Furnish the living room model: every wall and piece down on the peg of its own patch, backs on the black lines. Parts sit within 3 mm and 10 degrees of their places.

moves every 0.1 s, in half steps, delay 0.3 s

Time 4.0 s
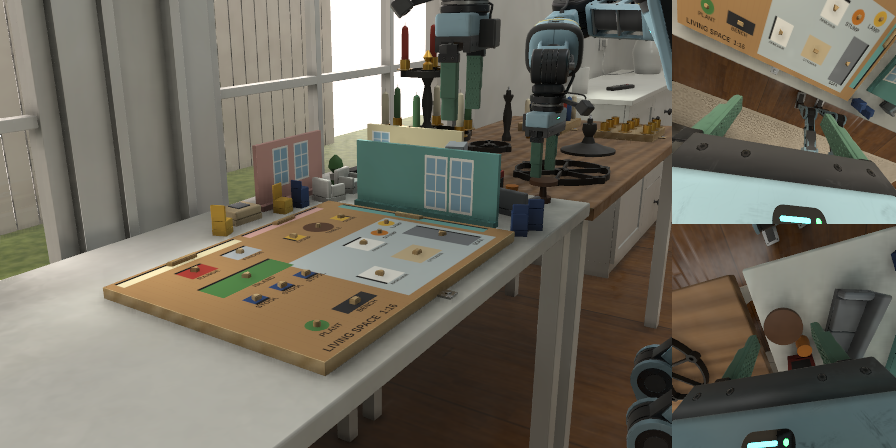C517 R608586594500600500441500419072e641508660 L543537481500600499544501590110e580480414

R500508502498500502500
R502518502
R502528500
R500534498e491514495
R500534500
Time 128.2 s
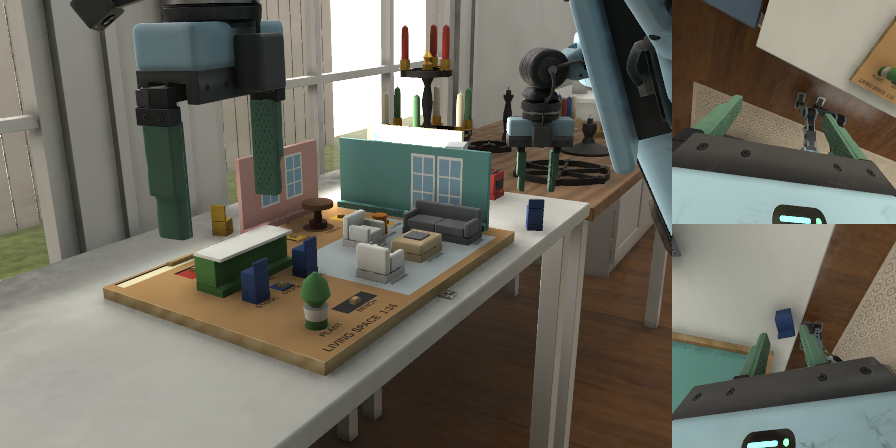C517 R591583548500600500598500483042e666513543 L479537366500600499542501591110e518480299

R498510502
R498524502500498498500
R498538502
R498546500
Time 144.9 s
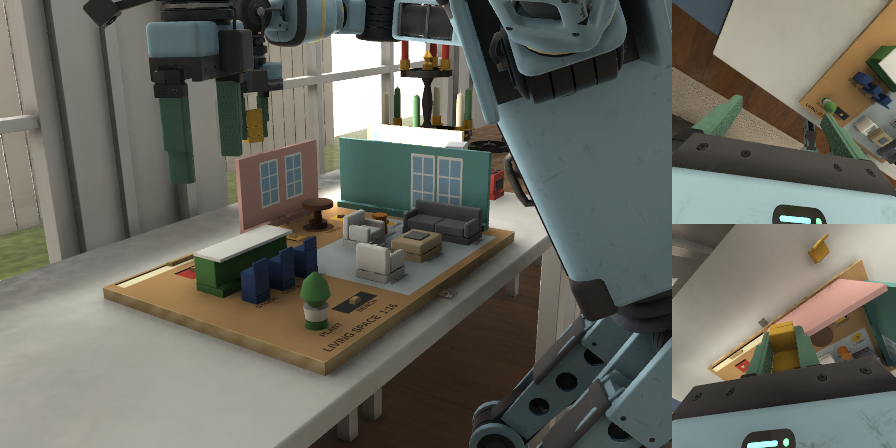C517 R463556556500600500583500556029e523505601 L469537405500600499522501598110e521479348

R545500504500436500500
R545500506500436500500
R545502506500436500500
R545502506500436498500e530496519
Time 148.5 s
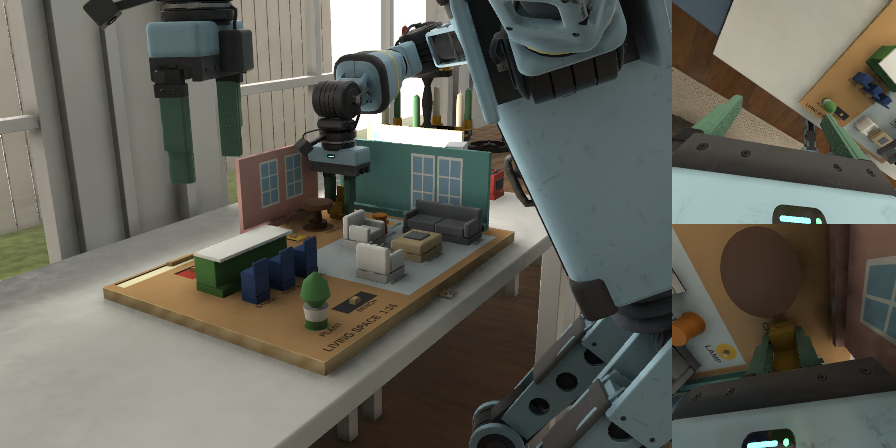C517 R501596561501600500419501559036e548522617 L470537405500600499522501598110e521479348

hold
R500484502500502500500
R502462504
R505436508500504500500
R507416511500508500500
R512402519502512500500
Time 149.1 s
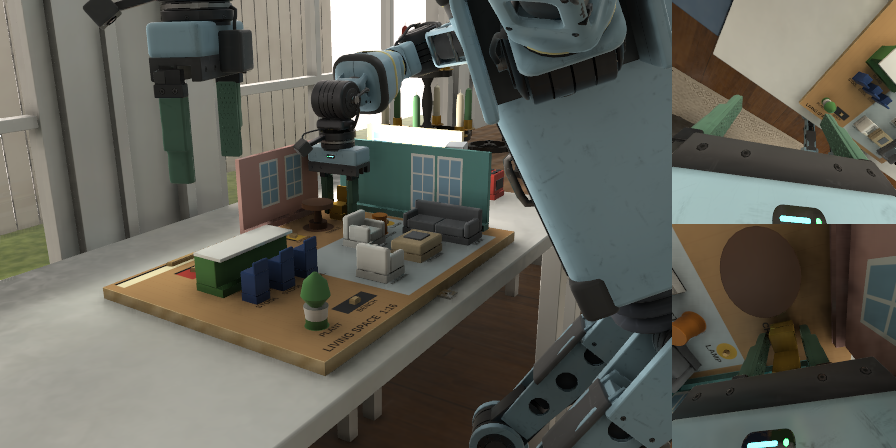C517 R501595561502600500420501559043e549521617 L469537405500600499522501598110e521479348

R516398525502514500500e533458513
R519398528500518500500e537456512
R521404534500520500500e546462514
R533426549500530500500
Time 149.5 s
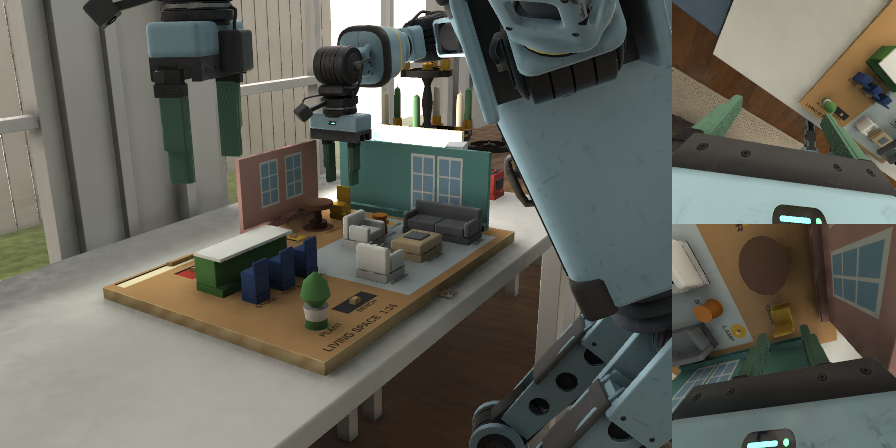C517 R503578563501600501423501564043e553515620 L469537405500600499522501598110e521479348

R541450568500542500488
R550486584500550498500
R553504591502554500500
R555514591502556500500
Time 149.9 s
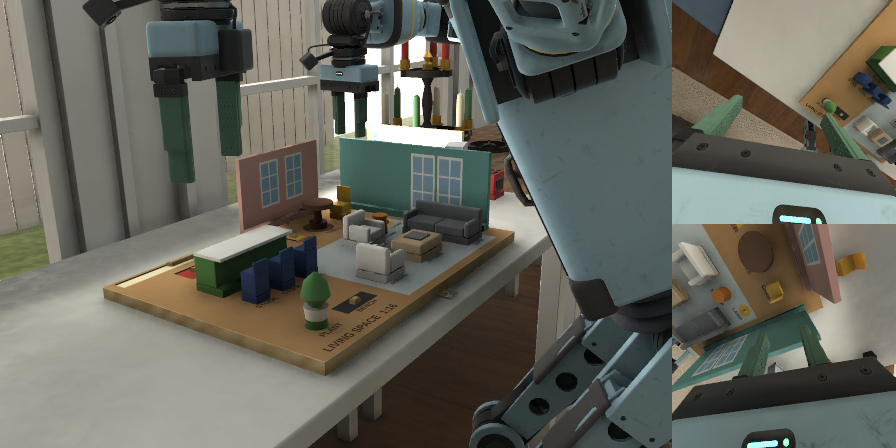C517 R507557571500600501435500576043e564507623 L469537405500600499522501598110e521479348

R555514591500556500500
R555514591500556500500
R555514593502556500500
R555514593502556500500e580510480
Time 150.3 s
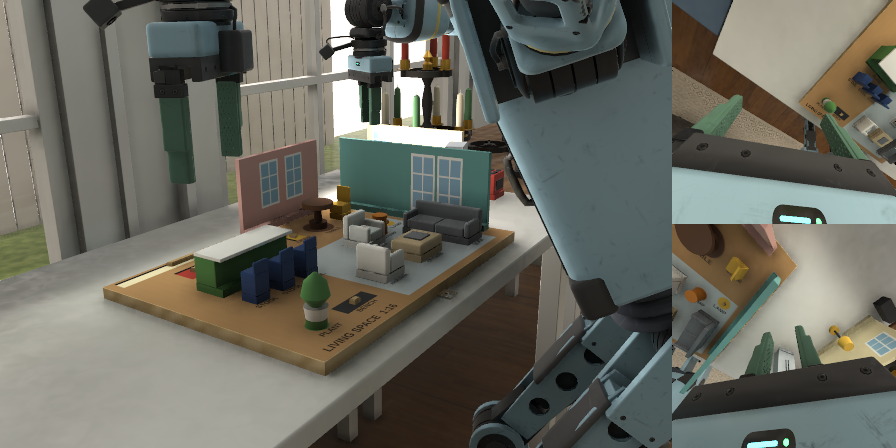C517 R519557590501600501469500595031e586509625 L470537405500600499522501598110e521479348

R555514593500556500500e570516479
R555514591500556500500
R553514589502554500500
R546514578502546500500
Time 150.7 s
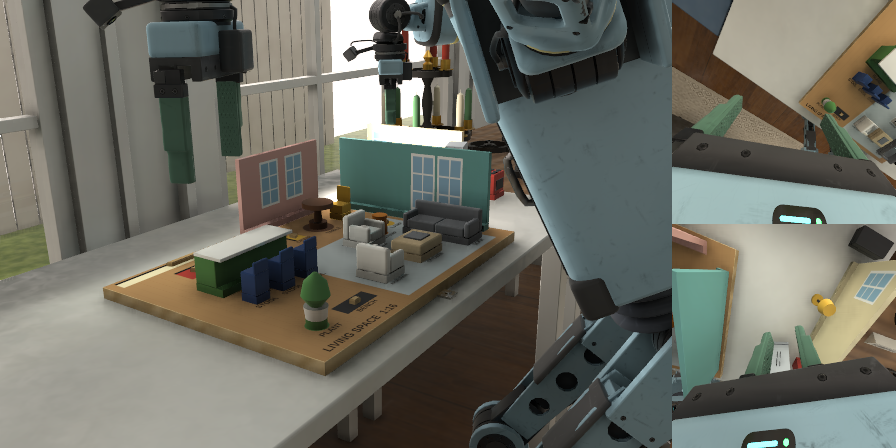C517 R531560610501600500511500599031e606511621 L470537405500600499522501598110e521479348

R536510563500538500500
R524508542500526500500
R514506525502516500500
R507502509
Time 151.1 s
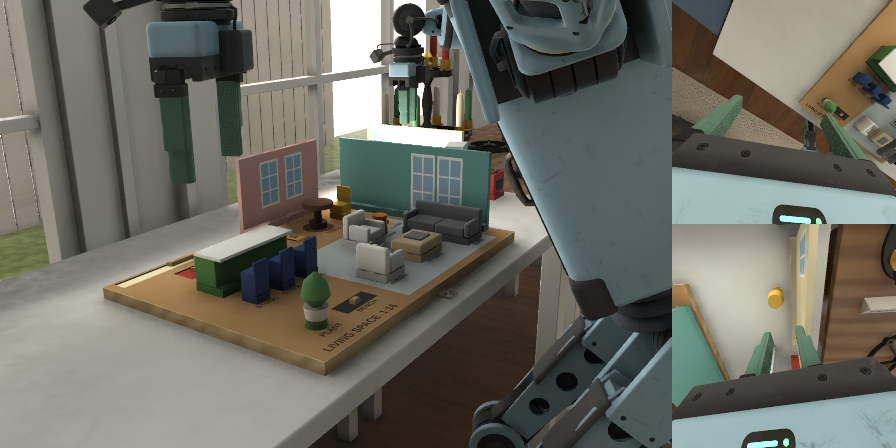C517 R542563629501600500548500588031e617512617 L470537405500600499522501598110e521479348

R502500502
hold
hold
R496512500
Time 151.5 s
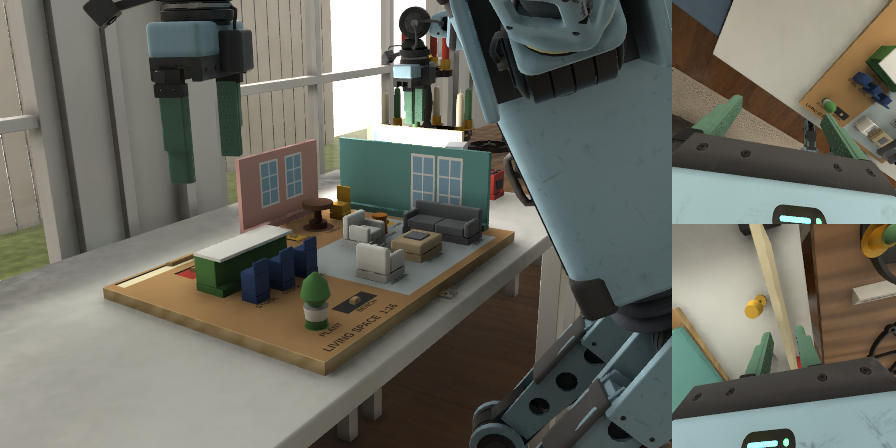C517 R546564635501600500560499580031e619512615 L470537405500600499522501598110e521479348

R494524501
R494538501e496506502
R498548500e500508500
R500548500
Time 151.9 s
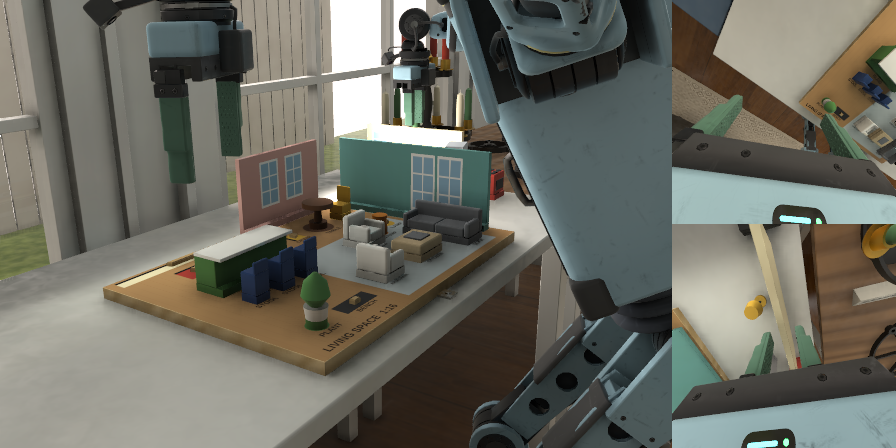C517 R545566635501600500560499580031e619512616 L470537405500600499522501598110e521479348

R500540500
R498526500
R500518500
hold
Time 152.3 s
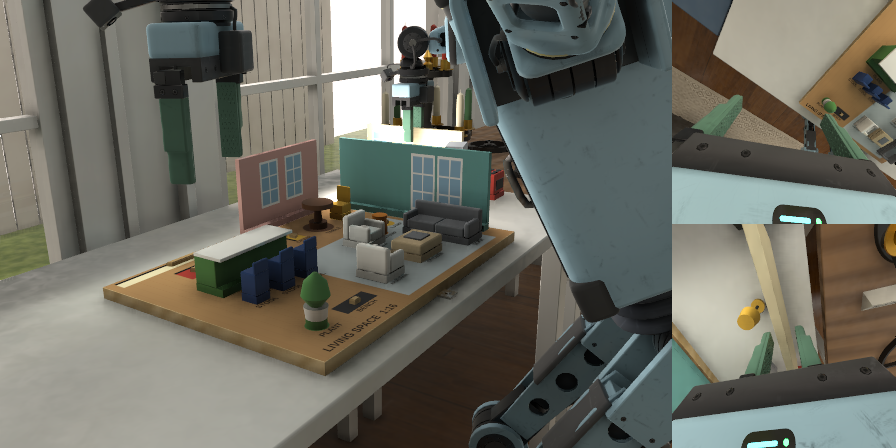C517 R545575635501600500560499580031e618513616 L470537405500600499522501598110e521480348

hold
hold
R500500500498500500475
hold
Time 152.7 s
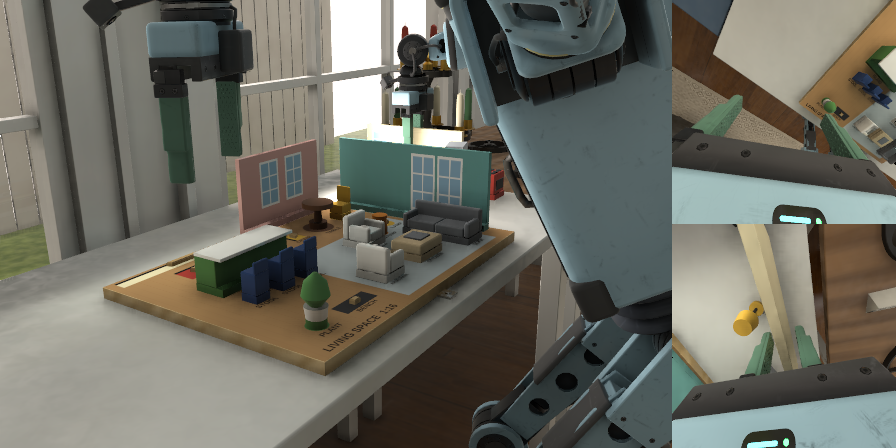C517 R545578635501600501559499580031e618512616 L470537405500600499522501598110e521480348

hold
hold
hold
hold
hold
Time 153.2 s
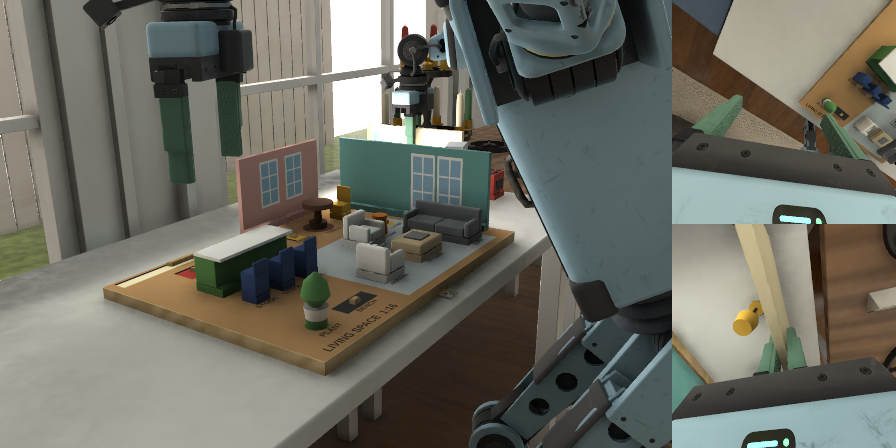C517 R545578635501600500560500580010e618512616 L470537405500600499522501598110e521480348

hold
R498482500
R498462498
R498436496502498500500
R500414496e500502500
R498398496500498500500e496506502
R496394496e490500505
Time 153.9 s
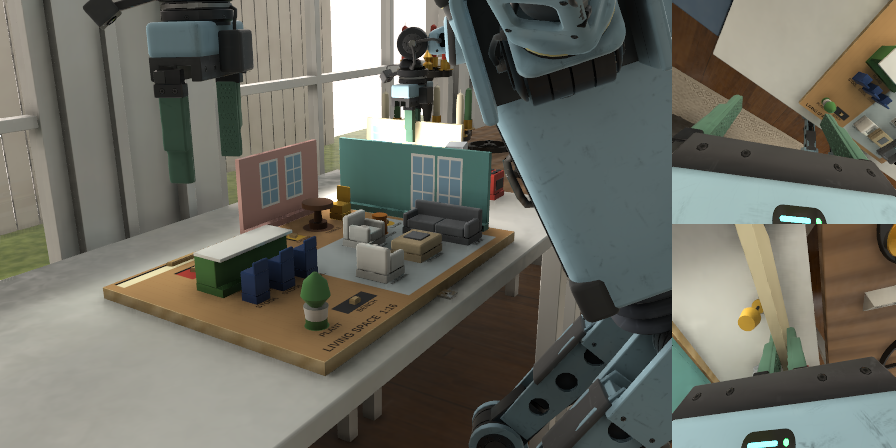C517 R545573635501600500559500580010e618512616 L469537405500600499522501598110e521480348

R493396491500496500500e479496510
R486402481500494500500e469488513
R464430457500486500500e458484518
R443464433500476500500
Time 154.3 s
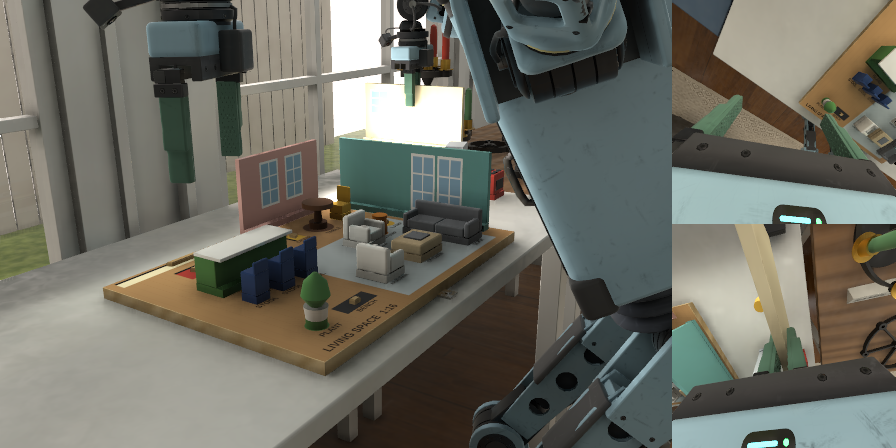C517 R544551634501600500558499581010e617512617 L469537405500600499522501598110e521479348

R432482422500472500500
R430490420500472500500
R430490420500472500500
R430490418498472500500
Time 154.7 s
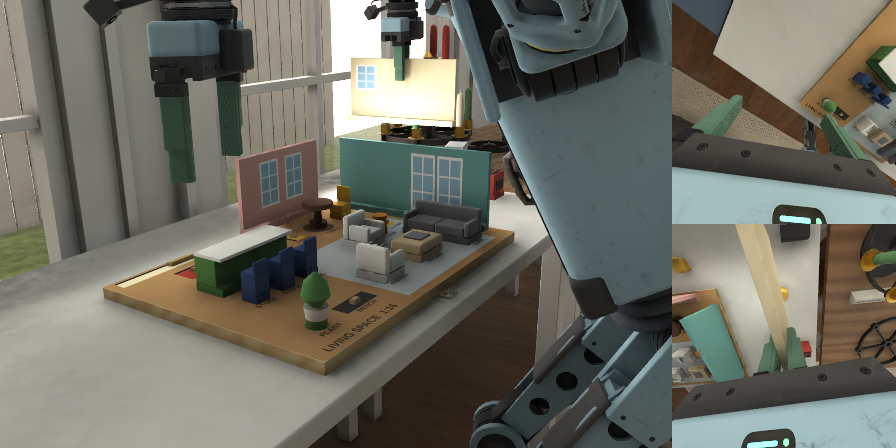C517 R535539624501600501547499588010e609510620 L470537405500600499522501598110e521479348

R432490418498472500500
R432490418500472500500
R430490420500472500500
R430492420500472500500e401486493 Le500500502
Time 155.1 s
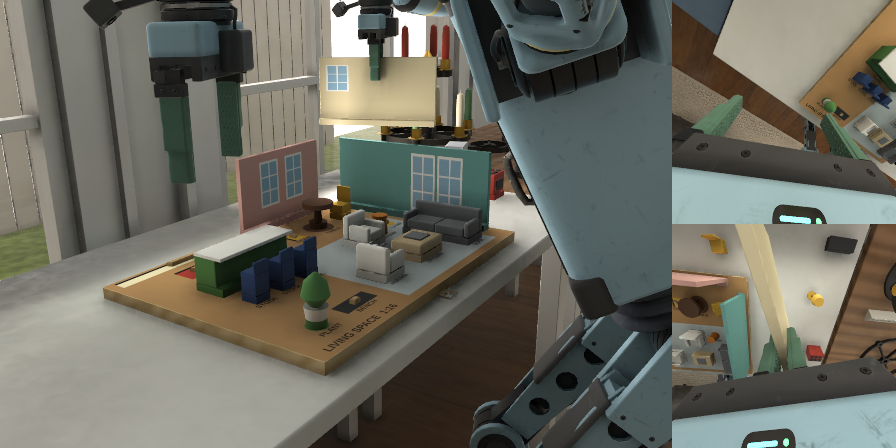C517 R520537606501600500528500596010e592508624 L470537405500600499522501598110e521479348

R432490420500472500500e402482487
R432488420500472502500
R430490418498470502500
R430492418498470500500e406480467
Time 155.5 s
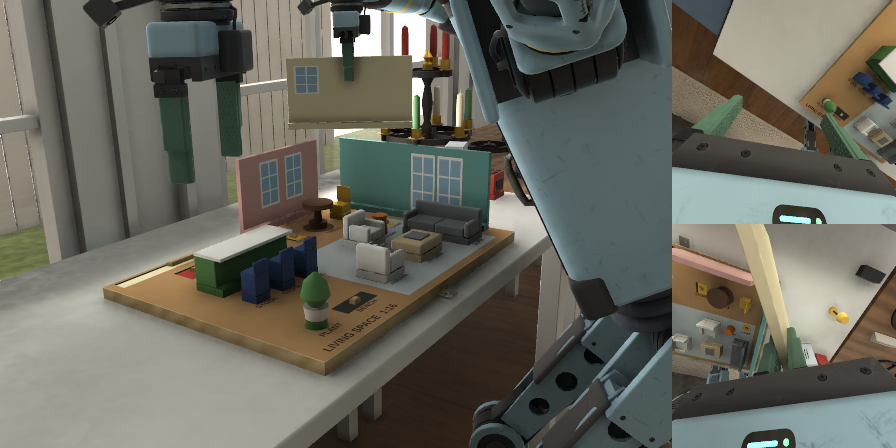C517 R505535589501600501507499600010e571506624 L469537405500600499522501598110e521479348

R432490418500472500500e410464460
R432488420500472500500e413464452
R432490420500472500500e414474446
R430490420500472502500e416482442
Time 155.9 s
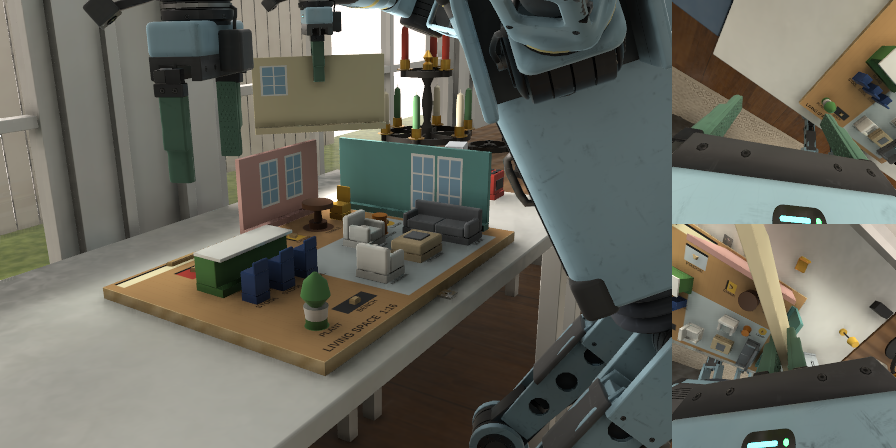C517 R490533571501600500485500599010e549502618 L469537405500600499522501598110e521479348

R430492418500472502500e425472435 Le500502500
R432490418500472500500e433464430
R432486420500472500500e437472426
R432488420500472500500e436488420
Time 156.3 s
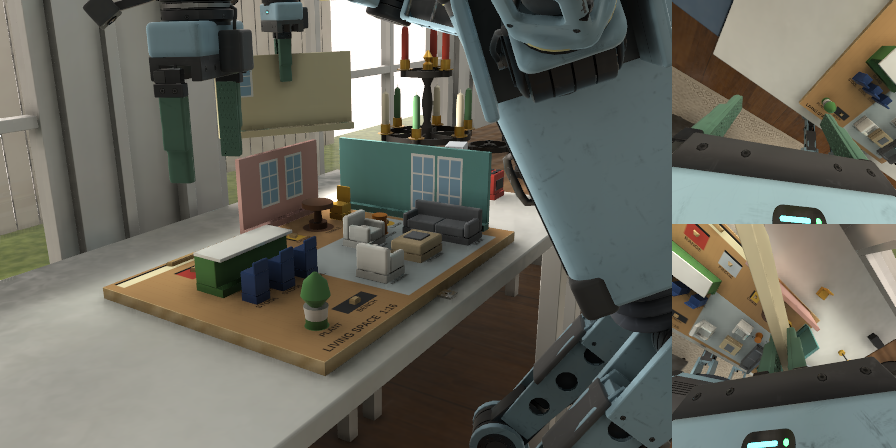C517 R475531554501600501464500593010e531496606 L469537405500600499522501598110e521479348

R430492420498472500500e439490413
R430490420498472502500e445490409
R432490420500472502500
R432490418500472502500
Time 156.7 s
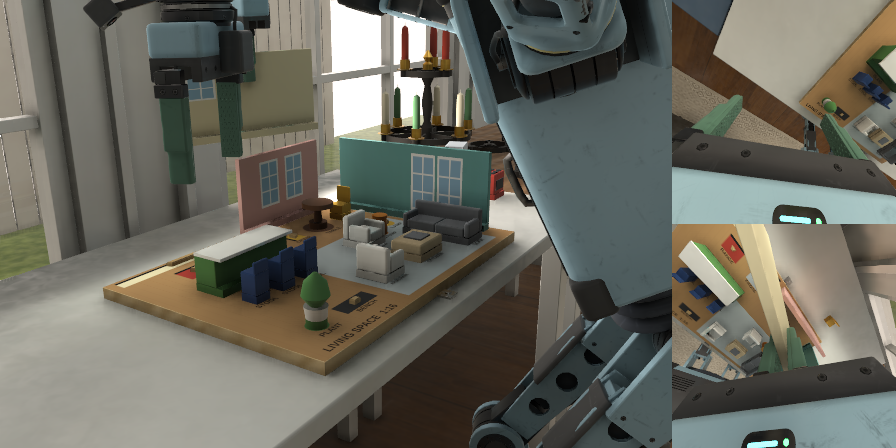C517 R460529536502600501445500584010e516491589 L470537405500600499522501598110e521479348

R432494422500472500500
R435498428500474500500
R450530444500480502500
R468570465500488502500
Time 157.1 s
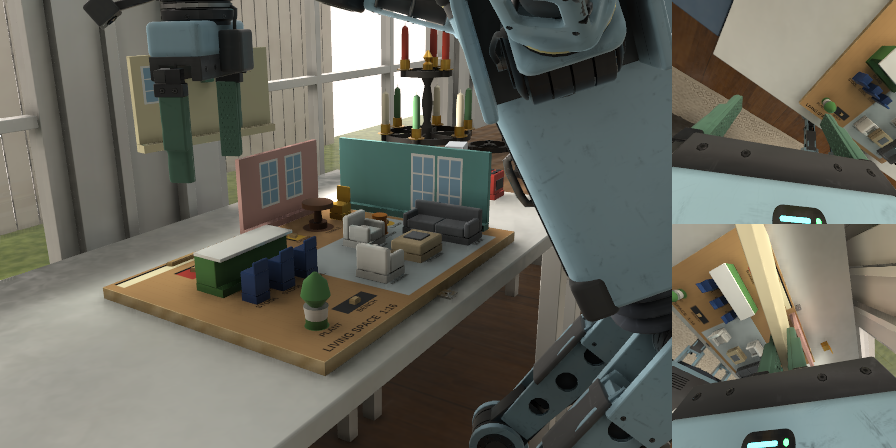C517 R446527518501600501429500570010e505489568 L469537405500600499522501598110e521479348

R483596486498494500500
R492604497
R498606500
R498604498500500500500
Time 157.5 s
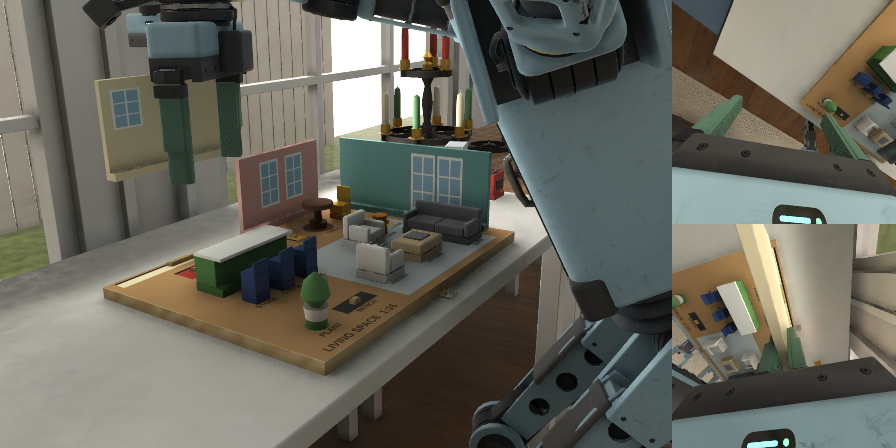C517 R436537508501600501420500561010e500493549 L470537405500600499522501598110e521479348

R498592498500498500500
R498574498
R498550498
R500530498
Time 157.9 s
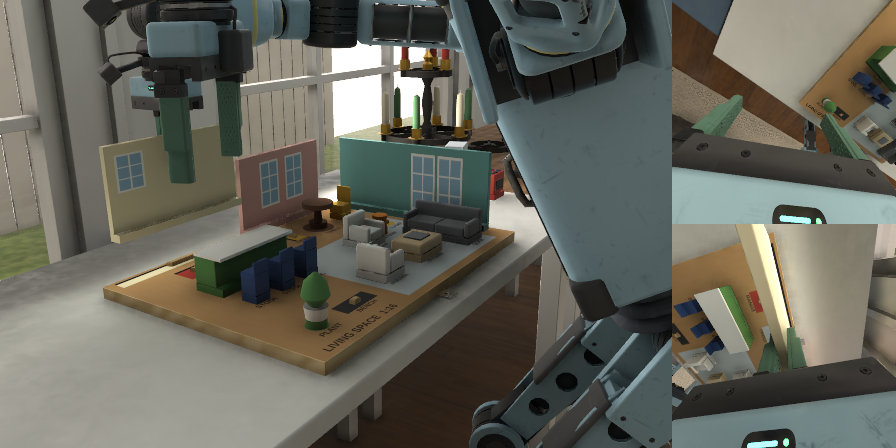C517 R435560507501600500420500560010e498505551 L469537405500600499522501598110e521479348

R500514500
hold
hold
hold
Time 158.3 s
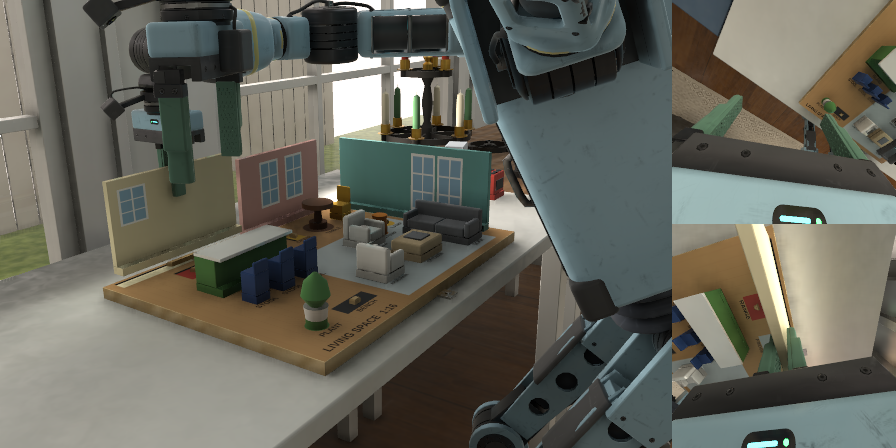C517 R435570507501600500419500559010e498511550 L469537405500600499522501598110e521479348

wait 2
R502498498
hold
R500498500
hold
R500498500
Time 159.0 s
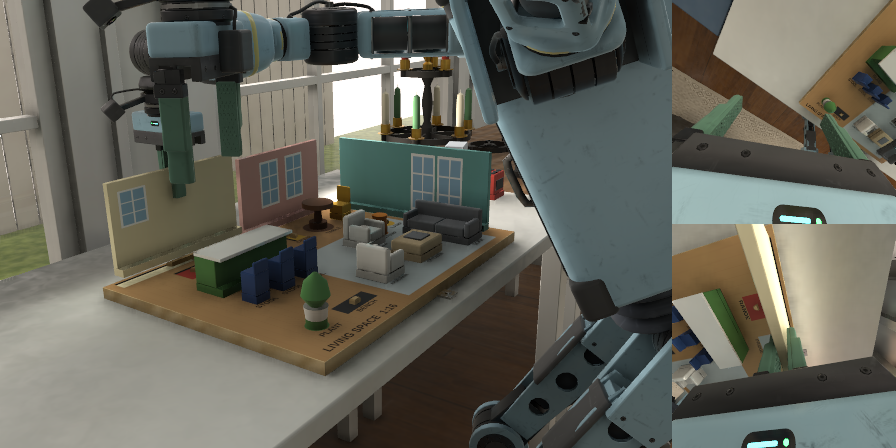C517 R435570507501600500419500559010e498512550 L469537405500600499522501598110e521479348

hold
R498500498
R498502498
R498506498
R498508498
R500512500
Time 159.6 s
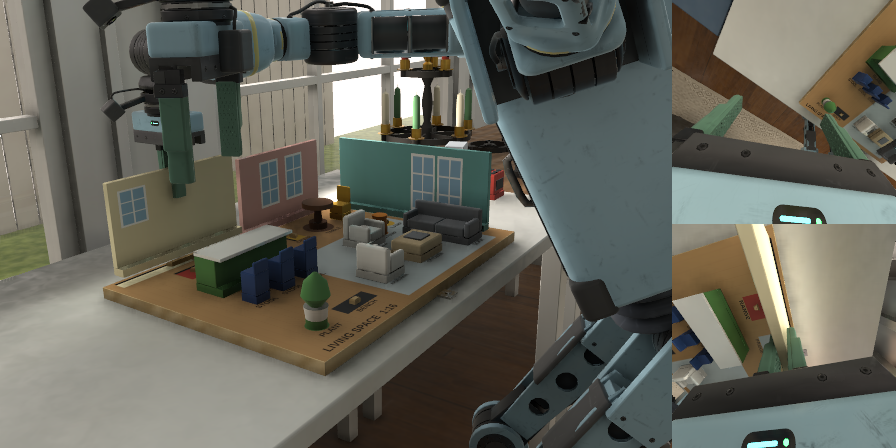C517 R435570507501600500419500559010e498512550 L469537405500600499522501598110e521479348

R500512500
R500510500
R502508498
hold
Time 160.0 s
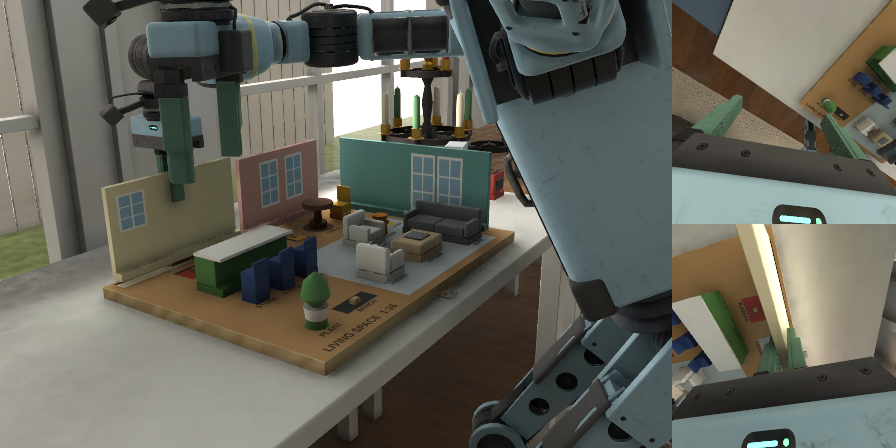C517 R435572506501600500419500559010e498513549 L469537405500600499522501598110e521479348

hold
hold
R500500500500500498522
hold
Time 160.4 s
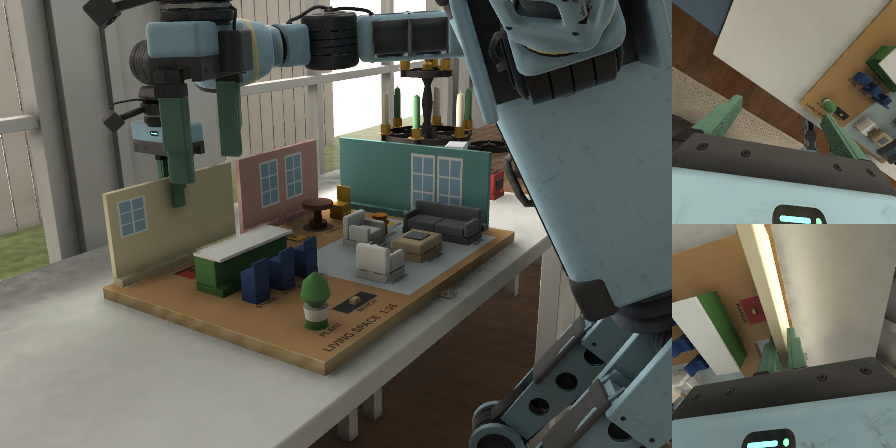C517 R435574506500600501419500559010e498514549 L469537405500600499522501598110e521479348

hold
hold
hold
hold
R502484502
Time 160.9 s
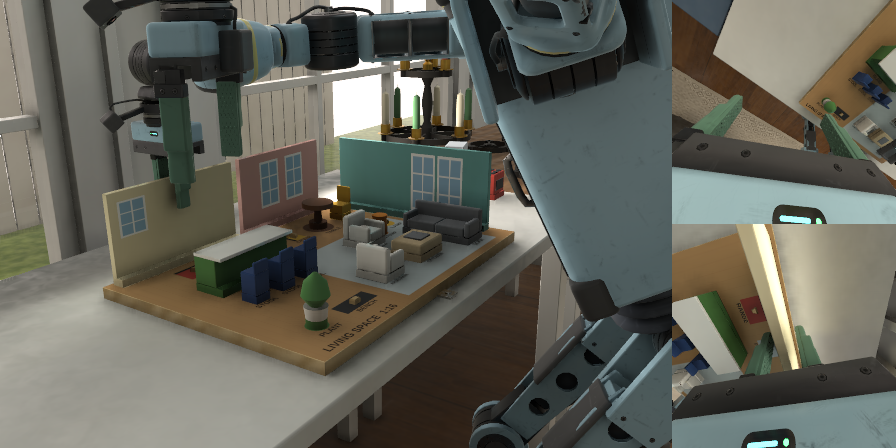C517 R435574506501600501419500559032e498514549 L470537405500600499522501598110e521479348

R503464506500502502500
R505438510500506502500
R510422517500510500500
R515422535500518500500
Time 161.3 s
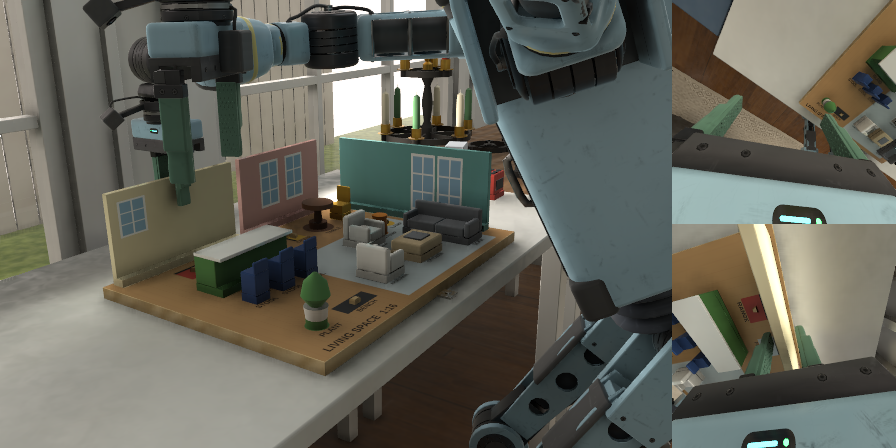C517 R435572507501600501420500559032e498513549 L469537405500600499522501598110e521479348

R525438556500528500500
R534468577500538498500
R539496591500544498512
R543512594500548500500
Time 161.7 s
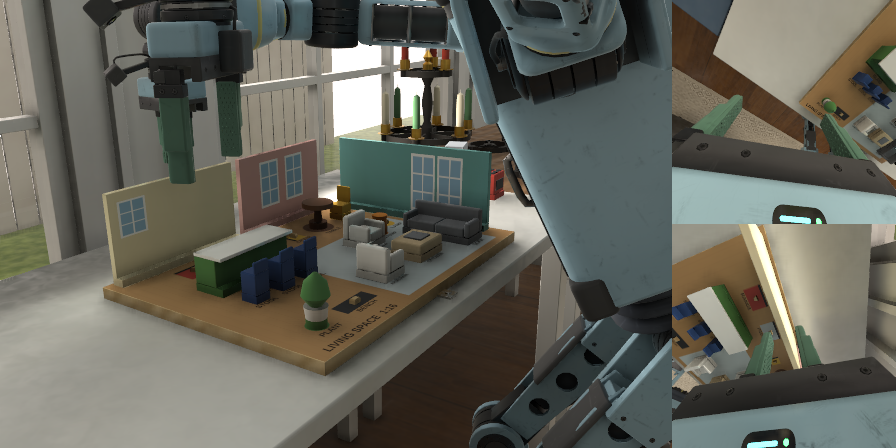C517 R438557512500600501426500568032e499505555 L470537405500600499522501598110e521479348

R543514594500548500500e545498594
R543512594500548500500
R541510594500548500500
R543518592500548498500
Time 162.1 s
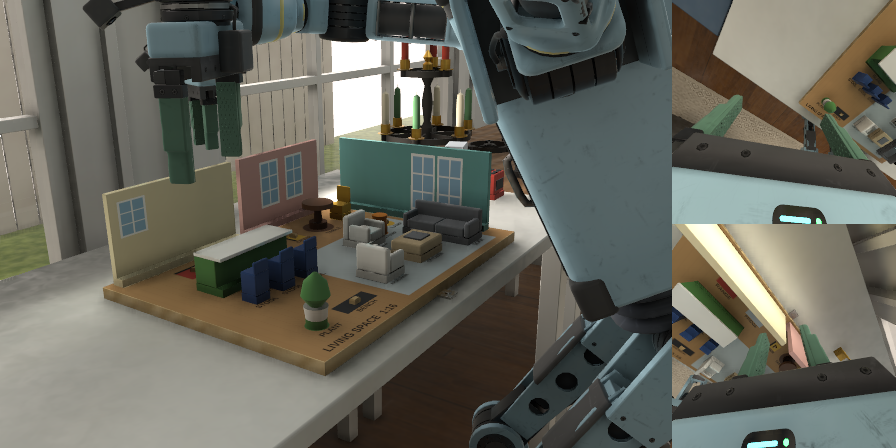C517 R446556531500600501452500588044e505503576 L469537405500600499522501598110e521479348

R541522591500548498500
R538536587500544500500
R536550583502540500500
R536558579502540498500
